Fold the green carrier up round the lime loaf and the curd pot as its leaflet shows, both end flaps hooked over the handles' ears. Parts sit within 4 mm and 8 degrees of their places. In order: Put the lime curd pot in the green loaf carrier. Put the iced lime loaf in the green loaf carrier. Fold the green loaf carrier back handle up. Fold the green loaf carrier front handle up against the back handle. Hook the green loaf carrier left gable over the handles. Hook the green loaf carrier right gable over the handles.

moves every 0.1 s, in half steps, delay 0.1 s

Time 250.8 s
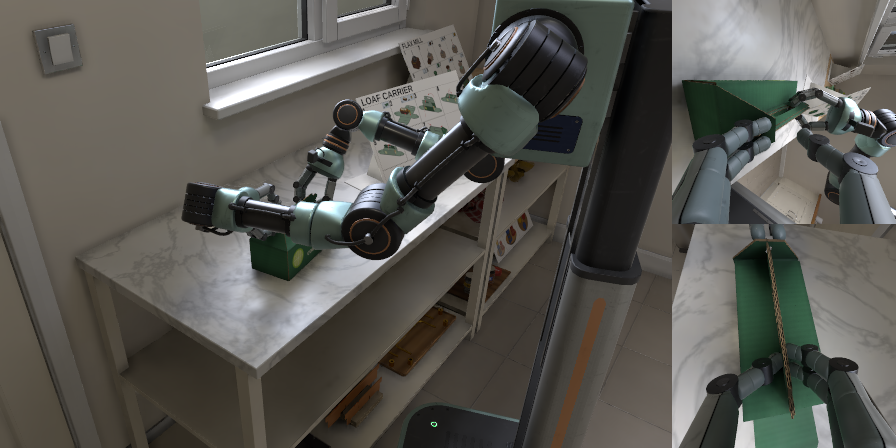C531 R483663541458583464420484557000t500492644i512507644m488508645e583629539 L467650512542550576525413543028t500523645i512478646m488478646e517614442

hold
B502504500
B506516500
B511530500
B515539501
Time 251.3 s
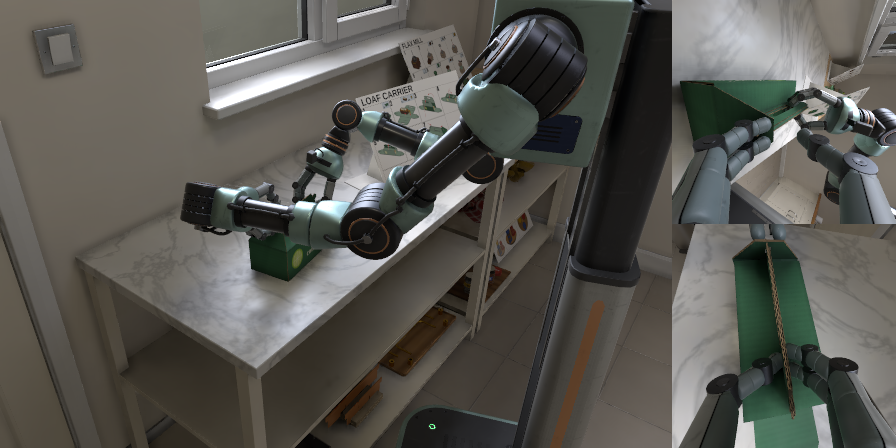C531 R483663540458583464420484557000t500492644i512507644m488508645e581629537 L466650511542550576525413543028t500523645i512478646m488478646e516614440

R490504481 B515539501
B511529501
B505513500
Li500498501
Lm500498501
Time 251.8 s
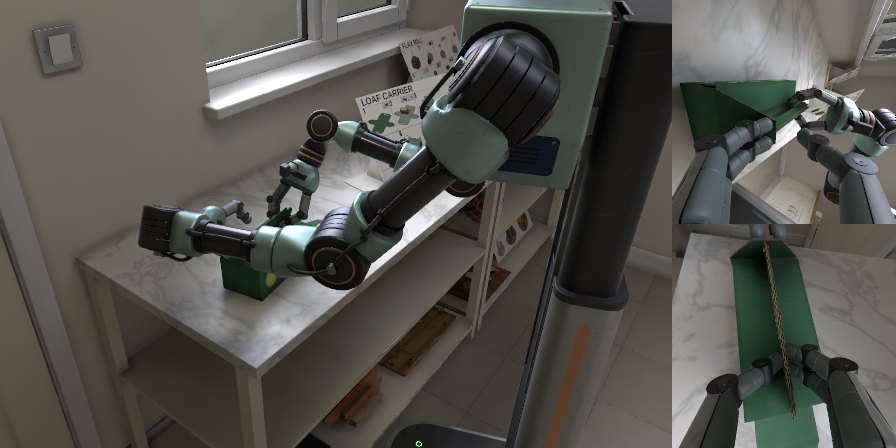C531 R470663524459584465419484557000t500492644i512506644m488508645e570629523 L453650494542549576524413543026t500523645i512479646m488480646e505614426

Li500498501m500498501
hold
hold
hold
Li500499501
